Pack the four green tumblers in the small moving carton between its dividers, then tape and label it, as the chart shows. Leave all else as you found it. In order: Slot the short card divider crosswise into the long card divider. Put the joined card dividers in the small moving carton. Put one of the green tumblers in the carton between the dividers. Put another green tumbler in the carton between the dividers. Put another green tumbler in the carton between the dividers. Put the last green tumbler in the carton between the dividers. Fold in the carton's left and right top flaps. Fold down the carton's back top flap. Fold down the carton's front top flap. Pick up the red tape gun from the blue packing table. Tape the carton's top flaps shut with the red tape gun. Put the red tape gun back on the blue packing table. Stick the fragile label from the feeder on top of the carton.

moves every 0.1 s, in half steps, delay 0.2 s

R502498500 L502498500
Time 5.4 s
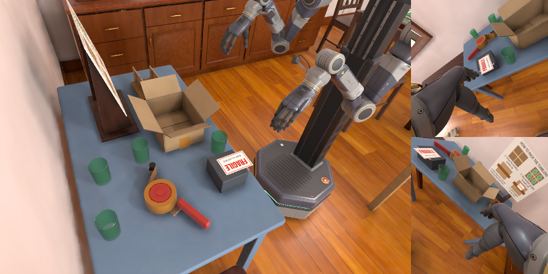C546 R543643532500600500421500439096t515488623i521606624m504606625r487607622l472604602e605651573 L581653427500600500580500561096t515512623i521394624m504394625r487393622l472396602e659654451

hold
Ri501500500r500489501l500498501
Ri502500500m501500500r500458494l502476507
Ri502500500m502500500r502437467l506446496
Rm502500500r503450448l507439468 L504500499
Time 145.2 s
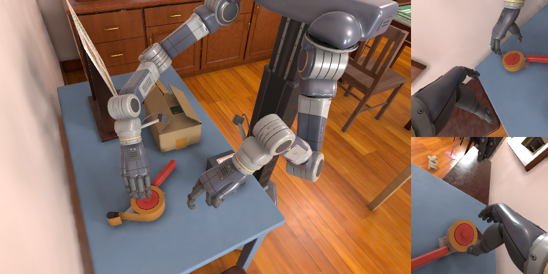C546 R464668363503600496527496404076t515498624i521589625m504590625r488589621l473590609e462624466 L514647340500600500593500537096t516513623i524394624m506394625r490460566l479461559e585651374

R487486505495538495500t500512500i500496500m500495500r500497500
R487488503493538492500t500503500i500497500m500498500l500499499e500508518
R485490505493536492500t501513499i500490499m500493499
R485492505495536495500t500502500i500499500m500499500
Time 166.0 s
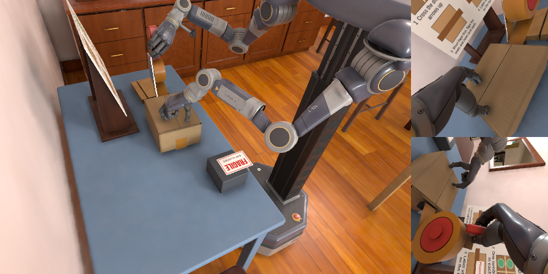C546 R454636496432568472521482404014t512522627i522553624m505549620r490536610l478539600e548637541 L481673443499600500599501489063t514494624i523417626m506415625r490459564l479461557e566636387

R510472482500500500500
R510476480500500500500
R511482478504500501500
R511486478508500502500
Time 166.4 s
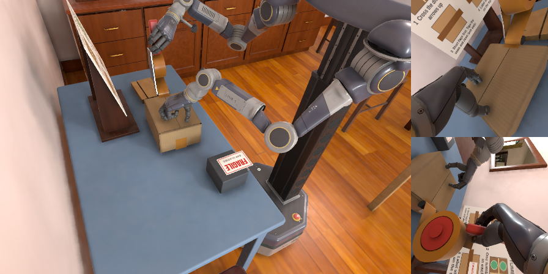C546 R455630494431568475522486403014t513523627i522554624m505549620r490536610l478538600e546635543 L481673443499600500599501489063t514494624i523417626m506414625r490459565l478460558e566637387

R511490478509500504500m500494495
R511492478511500506500t498522496i498485494m500492494r502492493
R513496476513500505500t498521496m500491493
R513496476515500505500m499490493r502492492
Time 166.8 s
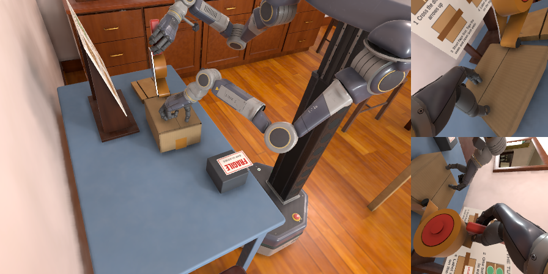C546 R457628490429567479522493403013t514524627i522556625m505550620r490535610l478538600e545634543 L481673443499600500599501489063t514494624i523417626m506414625r490459565l478460558e566636387

R513498476513500505500t497522496
R513500476511500504500e499496504
R514504474509500504500e500498502
R514506472509500504500e496500499
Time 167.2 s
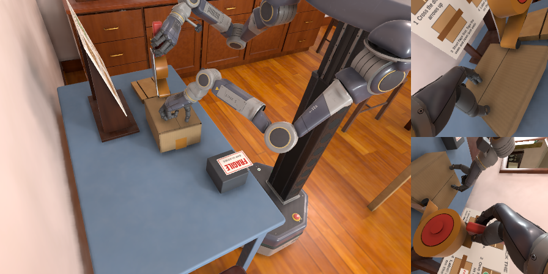C546 R459627484426566486522504402014t514524627i523555625m507549620r491535609l479538600e544633544 L481673443499600500599501489063t514494624i523417626m506414625r490459565l478460558e566636387

R515506466e495502497
R516506463504500499500
R516508463504500499500
R516506464504498501500
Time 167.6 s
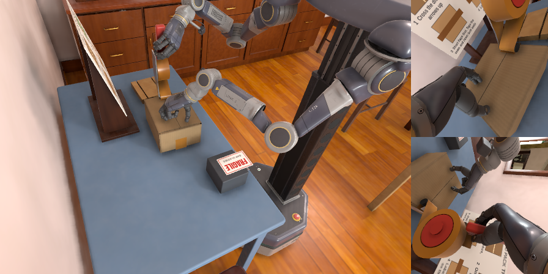C546 R462627479424565489521508403014t514523627i523555625m507549620r491535609l479538600e544633544 L481673443499600500599501489063t514494624i523416626m506414625r490459565l478460558e565636387

R511508478
R504508491
hold
hold
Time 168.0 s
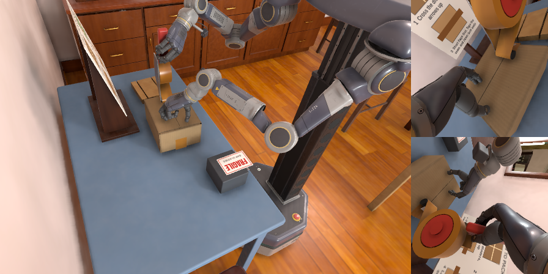C546 R465627473424564490522510403014t514523627i523555625m507549620r491535609l479538600e542634542 L481673443499600500599501489063t514494624i523416626m506414625r490459565l478460558e565636387

R494512511487498493500 L507486497m500499500
R490518520476496489500 L512460501500500502500t501504500i500495499m500497500l500500501
R489522522472494488500 L539450510501508513500t501504500i500494499m500495500r500500501e521512480
R495526515475490491500 L574464520504514521500t500505500i500493500m500493500e553538470
R502524500486488497500 L595476524507518526500t500504500
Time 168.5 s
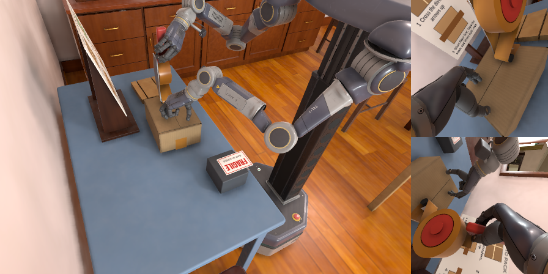C546 R463627475427566482523500403014t514524627i523555625m507549620r491535609l479538600e544636542 L482669443499600500599501489068t515496624i523413626m506413625r490459565l478460558e565636387

R509520488497488504500 L597484527508520528500
R510516482505486507500l503497497 L581494523508518530500
R510518480507486508500t492522496i497483493l503496496 L559504521508516530500
R510518480507486506500r501496495l503496496 L529516518510514531500
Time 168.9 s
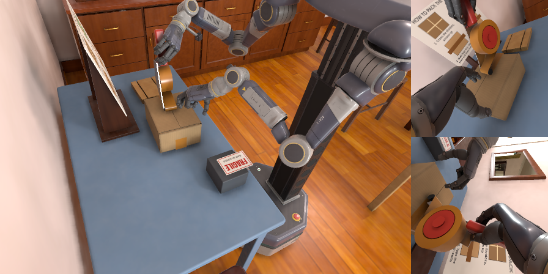C546 R463631475432565467531485406014t518524628i523557625m507549620r491533608l479535598e547640538 L500663448480598506595521477080t515501624i523406626m506406625r490459566l478460559e582647382

R510520480509488506500t489521496 L503528517512512531500
R511518478509490508500t487520495i497480492r501497496l504498498 L487536514512512531500
R512514472t485519495l504499498e500502498 L479540512513512533500
R515510468509496506500 L478538510513510533500
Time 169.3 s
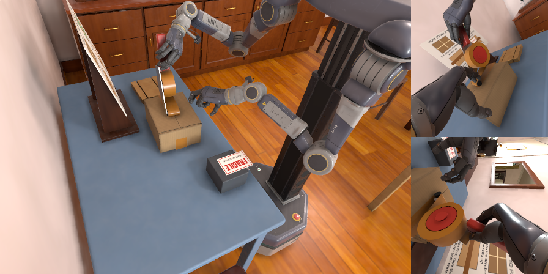C546 R465633471433564462540487409014t521526628i523560626m507550621r491532607l479533597e547640537 L506666453459590516584544469080t515501624i523406626m506406625r490459566l478460559e604656386

R515508468 L479538510514508532500
R515508468 L486538507510508522500
R514508470509500504500 L495540505505506513500
R510506482 L498534500
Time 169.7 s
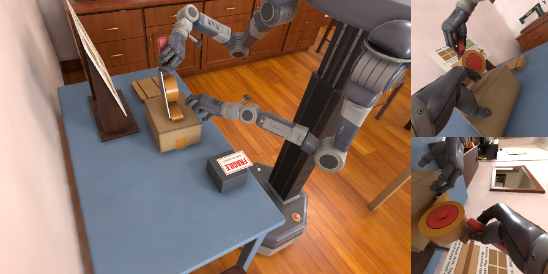C546 R468633465433563460543488410014t521526628i522560626m507549621r491532607l479532597e546641536 L500674455440575527569566469080t515501624i523406626m506406625r490459566l478460559e614658392

L502530500502500502500
L500516498
hold
Lr500501501
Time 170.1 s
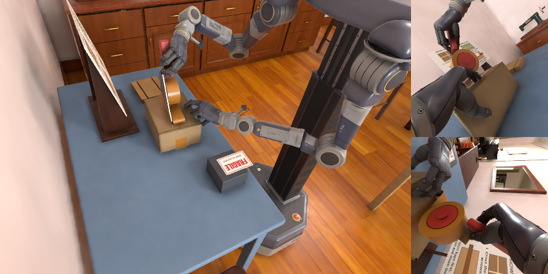C546 R470633461433563460543488410014t521526628i522560626m507549621r491532607l479532596e546642535 L499681457436570531563571468080t515501624i523406626m506406625r490458564l478460559e616658396

hold
R501508494 Lr499502502
R509502475511498506500
R520496455515498507500
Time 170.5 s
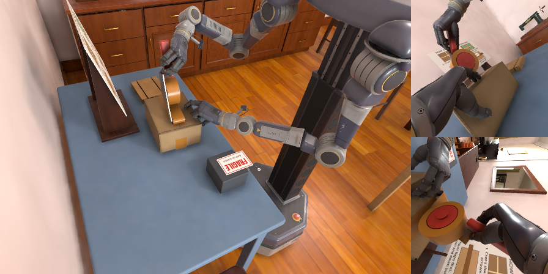C546 R470633461433563460542488410014t521526628i522560626m507549621r491532607l479532596e546642535 L499681457436570530563571468080t515501624i523406626m506406625r490458564l478460559e616658396

R524492444517498508500 Lr500503503
R525490442519498508500e461480502 L503512496r501503503
R524490444522500511500e451472502 Lr501503503
R524490444526500514500e438466495 Lr501503504
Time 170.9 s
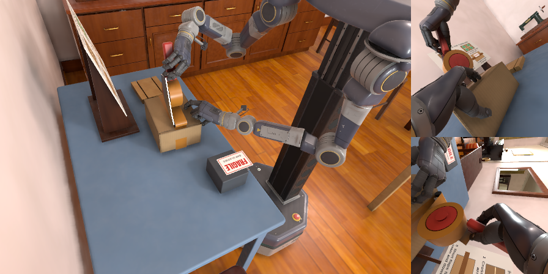C546 R475630450432564464544497410014t519525628i522559626m507549620r491532607l479533597e540639534 L499681457436570530563571468080t515501624i523406626m506406625r489459564l478460559e616658396

R525492442528500514500e427460487 Lr501503504
R525496442530500514500 Lr501503504
R525500442530500514500
R525506442528500514500t489521495
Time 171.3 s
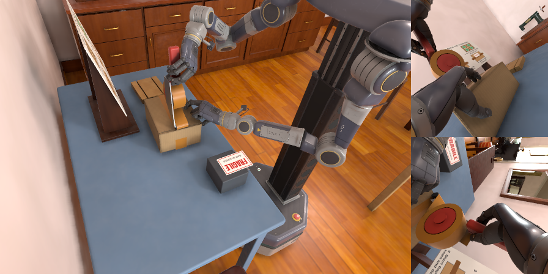C546 R479627440427564475543514411014t518524628i523558626m507549620r491532607l479533597e529633533 L499681457435570530563571468080t515501624i523406626m506406625r490460565l478460559e616658396

R525510442528498514500
R524510444530500514500r501496496l504497496
R524508446532500515500r502494494l504495495
R526512444531500517500t490521496r502493492l504495494
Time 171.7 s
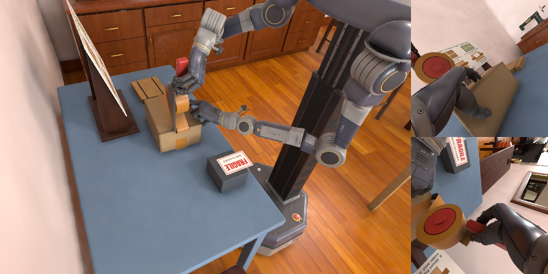C546 R485628427422561486542534416014t518524628i523558626m507549620r491532607l479533597e513624523 L499681456435570530563571468080t515501624i523406626m506406625r491461565l478460559e616658396

R526512444533500517500 Lr500501504
R526514446534498515500
R525520450534498515500 Lr499501504
R524526452534500515500
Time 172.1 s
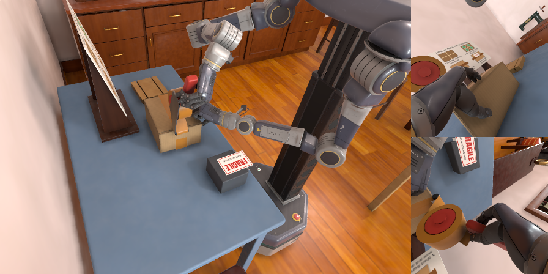C546 R490631415416554500536557426015t518524628i523558626m507549620r492532606l480532595e501614502 L499681456435570530563571468080t515501624i523406626m506406625r491461565l478460559e616658397

R522530454534500515500
R522532456536500516500 Lr500501503
R519534459536500516500
R518536463536498516500
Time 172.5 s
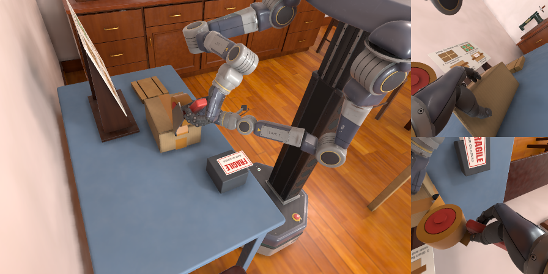C546 R495637404410542512529577443014t518524628i522558626m507549621r492532606l480532595e499608480 L499681457435570530563571468080t515501624i523406626m506406625r490461566l478460559e616658397

R517538469536498516500
R514538472536500516500 Lr501501502
R511540476536500514500
R511542478536498514500e545498434
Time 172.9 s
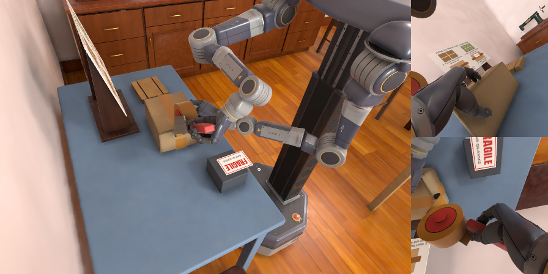C546 R499644396406528521519591464014t519525628i522559626m507549621r492532606l480532595e505605461 L499681456435570530563571468080t515501624i523406626m506406625r490460566l478460559e616658397

R507538487532498513500
R503532495526500512500
R500520502519500508500
hold
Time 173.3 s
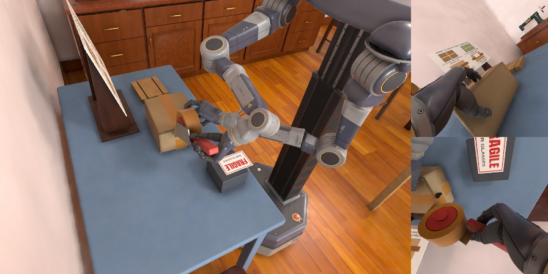C546 R501652390404513525510598484014t519525628i522559626m507549621r492532606l479532595e514605447 L499681456435570530563571468080t515501624i523406626m506406625r490460566l478460559e616658397

Lr500502501
hold
hold
R495506513504502499500
R495512515502506500500 Lr500501501
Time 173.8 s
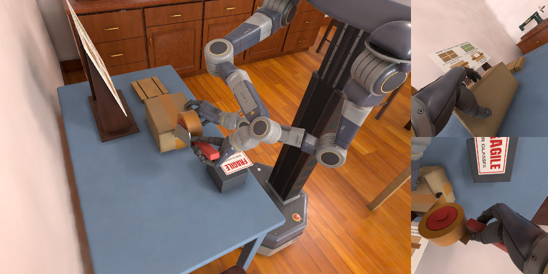C546 R502654390404511526508599488014t519525628i522559626m507550621r492531606l479532595e517606444 L499681456435570530563571468080t515501624i523406626m506406625r490460566l478460559e616658397

R495520515504504501500
R495524513
R496526511
R494528511 Lr499502501
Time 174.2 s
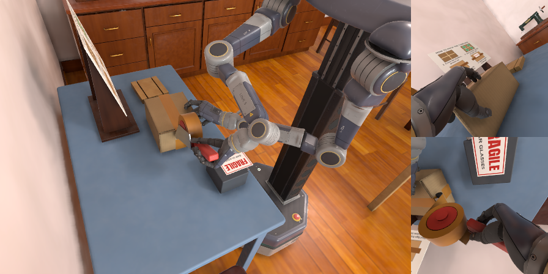C546 R502657390405512528508599486014t520525628i522559626m507550621r492531606l479532595e517608444 L499681456435570530563571468080t515501624i523406626m506406625r490460566l478460559e616658397

R494528511508500502500
R494524511
R496516511 Lr500502501
hold
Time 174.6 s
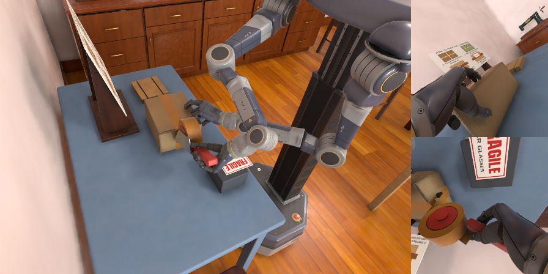C546 R502663390405512528508599486014t519525628i522560626m507550621r492531606l479531595e519610444 L499681457436570530563571468080t515501624i523406626m506406625r489460566l478460559e616658397

Lr501502501
hold
R493498513506500501500
R489486524496500497500
R482474535487500493500
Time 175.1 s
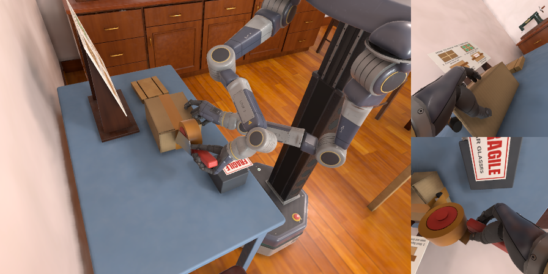C546 R502664390405512528508599486014t519525628i522560626m507550621r492531606l479531595e520611444 L499681456436570530563571468080t515501624i523406626m506406625r490460566l478460559e616658397

R479468541484500490500
R481466541484500490500e455488556
R481466541486500491500e459488557
R481468541485500493500e463490560
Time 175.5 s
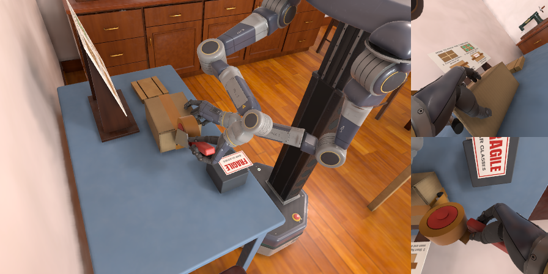C546 R499659395406522525515595472014t520526628i522560626m507550621r492531606l479531595e512611453 L499681456436570530563571468080t515501624i523406626m506406625r490460566l478460559e616658397

R481466541483500492500
R482466539486502491500
R482466539486502491500
R482466539483500492500
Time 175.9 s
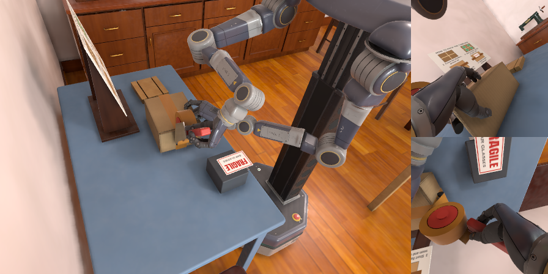C546 R497652402408534520523587456014t520526628i522560626m507550621r492531606l479531595e504609466 L499681456436570530563571468080t515501624i523406626m506406625r490460565l478460559e616658397

R484466537483500492500
R485466534485500493500
R496476509493500496500
R508484483498502498500
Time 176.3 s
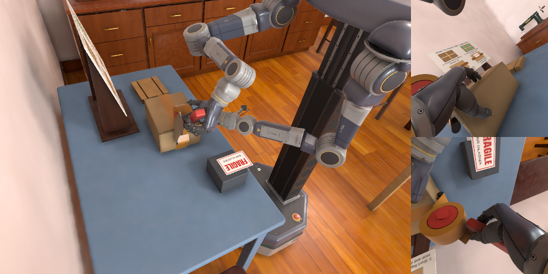C546 R493645408412545512530575441014t520526628i522560626m507550621r492531606l479531595e499610484 L499681457435570530563571468080t515501624i523406626m506406625r490460565l478460559e616658397

R515486468
R518482463502500500500 Lr500502503
R520478461
R520476465
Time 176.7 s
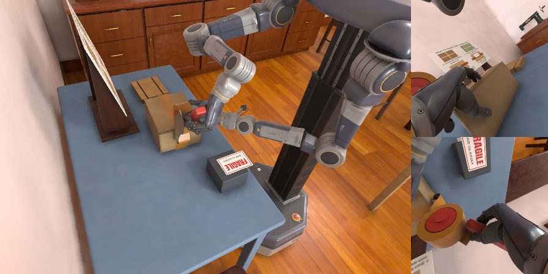C546 R495643404412547512531573439015t519524628i523559626m507549621r492532606l479532595e500610481 L499681457436570530563571468080t515501624i523406626m506406625r490460565l478460559e616658397

R512484480
hold
R500498502
Lr501501503
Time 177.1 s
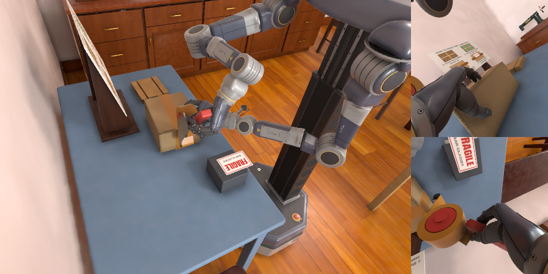C546 R498639397412547512531573439015t519524628i523559626m507549621r492532606l479532595e501607472 L499681457436570530563571468080t515501624i523406626m506406625r490461565l478460559e616658397

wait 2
R500498502
R497500504
R497500505
R499500504 Lr500501503
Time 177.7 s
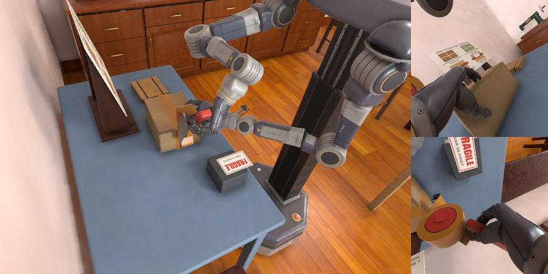C546 R498639397412547512531573439015t519524628i523559626m507549621r492532606l479532595e501607472 L499681456435570530563571468080t515501624i523406626m506406625r491460566l478460559e616658397

hold
Lr499501503
R499496504 L502512498
R495476513498500500500 L508502500
R491454525493502496500e488484530 L514486503r500502502e506500489
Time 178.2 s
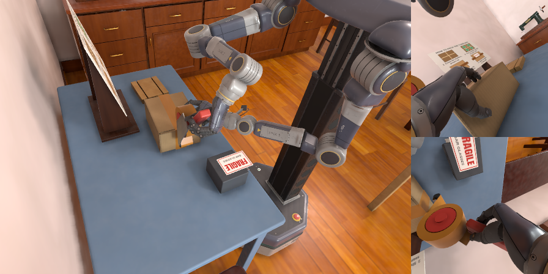C546 R498640398412547512531573439015t519524628i523559626m507549621r492532606l479532595e501607473 L499681456435570530563571468080t515501624i523406626m506406625r490460566l478460559e616658397

R487446532489502496500e485484540 L517472508e505498485
R489450530491502496500e488488536 L516464501e507498485
R495464522495502497500e492492527 L517474495500498498500r500499499e508498489
R497474516496500499500 L517482489501498496500r500498498
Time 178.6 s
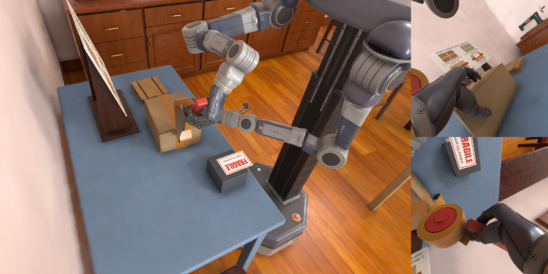C546 R495632402414549509532568434015t519524628i523559626m507549621r492532606l479532595e499605478 L501678457436571530564570468080t515501624i523406626m506406625r490462568l478460559e618658395

R495476513496500499500 L515486487501498496500r500499499
R495476515496502497500 L515488487499496496500r500499499
R494476517496502497500 L517488489499496496500
R496478518496500499500 L517488489501498496500
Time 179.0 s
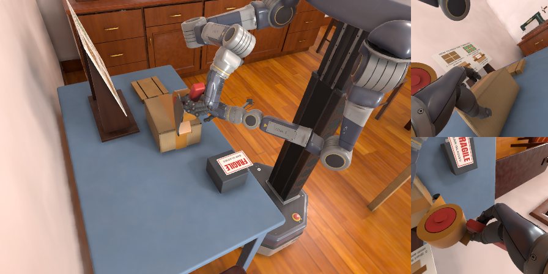C546 R493626406415552507533564431015t519524628i523558626m507549621r492532606l479532595e497604484 L504674455437572529566569470080t515501624i523406626m506406625r490460566l478460559e620658393

R497478516496500499500 L517490487501498496500
R490472529495502497500 L524488472498494491500
R475464560487502493500 L541482443497486483500
R463466586481502492500 L553480421497482477500
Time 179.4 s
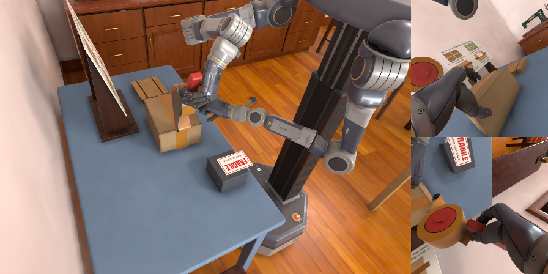C546 R492621410416554505534560428015t519524628i523558626m507549621r492532606l479532595e497604488 L507672453439574528569567471080t515501624i523406626m506406625r490460566l478460559e621657388

R461478598481500492500e528538620 L559482416497480475500
R460488600481500492500e543542617 L559482416497480475500
R459490600483500492500 L557480414495480474500
R457490599483500492500 L557480412496480472500
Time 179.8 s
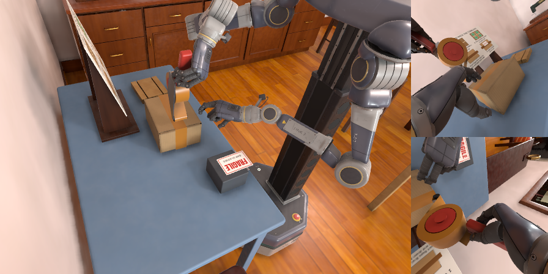C546 R483615429420560497537546420015t519524628i523558626m507549621r492532606l479532595e503612515 L519668434450585518583553481080t515501624i523406626m506406625r490460566l478460559e625650367

R457492599483502492500 L557480412496480472500
R459494600484502490500 L554480411495480474500
R459494600482502490500 L552482411497480475500e532462464
R459496589480504490500 L543482411497480475500e529464469
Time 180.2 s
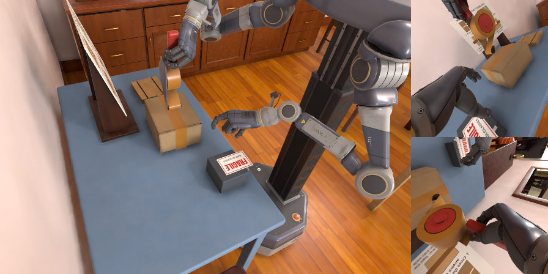C546 R474614448423563489539533414015t518524628i523558626m507549621r492532606l479532595e514621529 L530664417464593510592537492080t515501624i523406626m506406625r490460566l478460559e629643357

R462502572476510487500 L532482409495480474500e516470473
R469510549475516482500 L519482408495482476500e510480484
R477516520477518481500 L509484408496484479500e501486486
R487518495477522481500 L501486408498484479500
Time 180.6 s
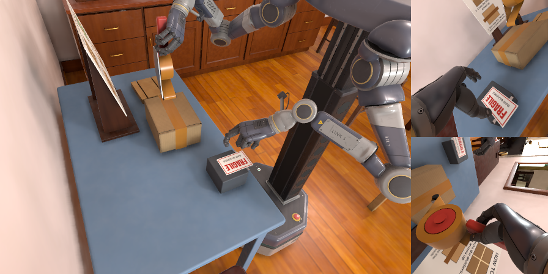C546 R464615468429568480537511408015t518524628i523558626m507549621r492532606l479532595e528630536 L541660395483598503598517508080t515501624i523406626m506406625r490460566l478460559e636634349

R492520478479524483500 L498486412498484481500
R496522469479524483500 L498486430497488485500
R502524462479524481500 L499492465
R505524456482524480500
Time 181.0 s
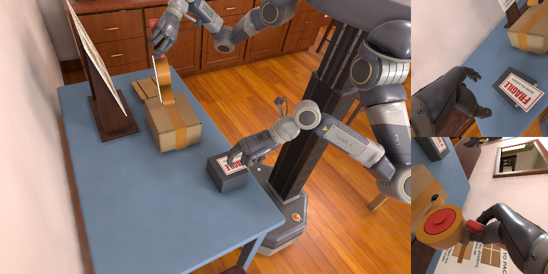C546 R461619468435573479524493403015t518523628i523558626m507549621r492532606l479532595e530635533 L541657377496600501598503518080t515501624i523406626m506406625r490460566l478460559e635631345

R506524452481524482500e514524472
R505524448481526482500e514526470
R505526446482526480500e513528466
R507520457485520485500e512522474
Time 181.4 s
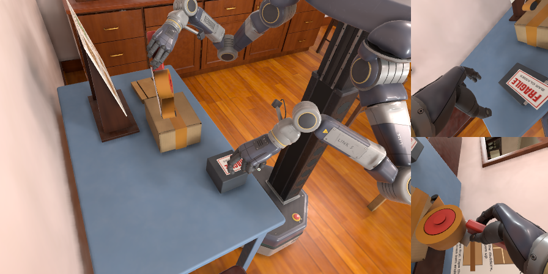C546 R461626458443579478503476403015t518523628i523557626m507549621r492532606l479532595e534641526 L541656373500600500598500521080t515501624i523406626m506406625r490460566l478460559e634630343

R504508480491510492500e508510489
Re502502498
hold
R504496503
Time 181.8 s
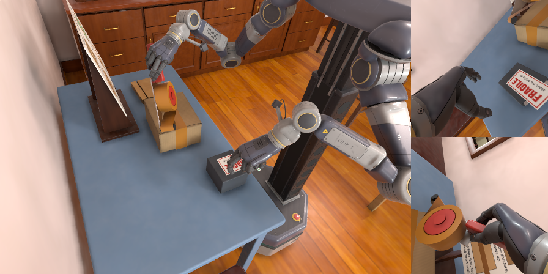C546 R462631449448583478486466407015t518523628i523557626m507549621r492532606l479532595e536645521 L541657373500600500598500521080t515501624i523406626m506406625r490460566l478460559e634630343

hold
hold
R504496499498500498500 L500502500
L500502502
R504496501
